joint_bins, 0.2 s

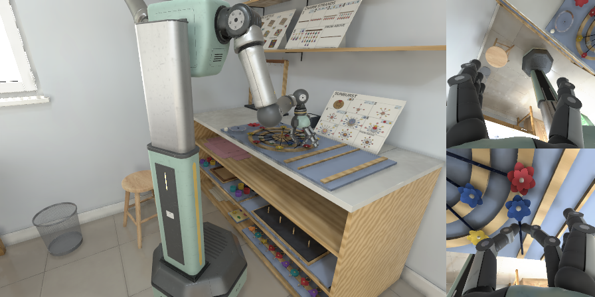R joints -8 22 -4 105 65 -107 39, 370 -420 869, -3 -11 -99, -11 -99 11, 0, tips 0 -11 145, 23 78 145, 0 7 147, -23 86 142. L joints 161 52 -139 121 -84 39 -127, 411 329 1315, 0 0 -100, 0 -100 0, 126, tips 0 76 145, 23 -74 147, 0 -74 147, -23 -74 147. Torso joints 888. Base. Camera -786 -691 1308, 78 50 -38, 54 -84 -2

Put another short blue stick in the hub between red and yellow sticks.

153 130 113 106 125 119 206 0 128 128 128 128 128 128 128 128 128 128 128 128 128 128 128 128 128 128 128 255 128 128 128 128 128 128 128 128 128 128 128 128 128 128 128 128
